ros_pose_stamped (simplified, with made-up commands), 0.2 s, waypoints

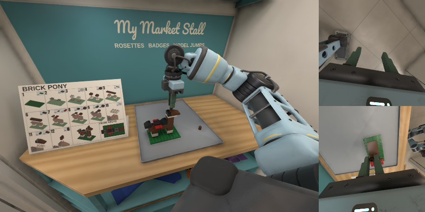R 457 -406 1039, -1 0 -100, -88 47 1, 14. L -33 293 260, -32 0 -95, 1 100 0, 60. Base. Head -45 31. Camera 194 -64 1286, 61 -61 -52, -71 -71 0
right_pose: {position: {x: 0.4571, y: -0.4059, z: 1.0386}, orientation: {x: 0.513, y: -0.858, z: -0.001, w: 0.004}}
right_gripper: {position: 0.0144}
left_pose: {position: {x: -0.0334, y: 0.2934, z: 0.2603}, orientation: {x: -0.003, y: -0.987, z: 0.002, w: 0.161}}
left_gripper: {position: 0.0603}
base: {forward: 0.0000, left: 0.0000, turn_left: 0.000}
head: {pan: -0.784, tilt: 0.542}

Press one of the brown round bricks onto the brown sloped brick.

right_pose: {position: {x: 0.4571, y: -0.4059, z: 1.0356}, orientation: {x: 0.513, y: -0.858, z: -0.001, w: 0.004}}
right_gripper: {position: 0.0005}
base: {forward: 0.0000, left: -0.0003, turn_left: 0.000}
